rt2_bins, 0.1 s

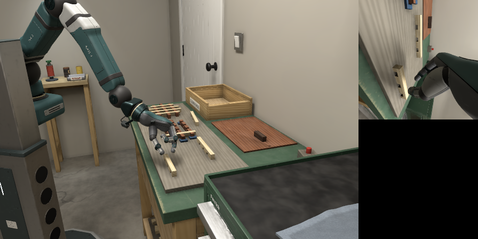R -65 -610 67, -60 -40 -69, 56 -83 0, 10, tips 15 29 124, 15 65 125, 6 43 74. Base. Camera -855 -881 465, 91 26 -34, 26 -96 -4

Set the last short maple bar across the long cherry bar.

0 128 128 128 128 128 128 228 128 128 128 128 128 128 128 128 128 136 128 125
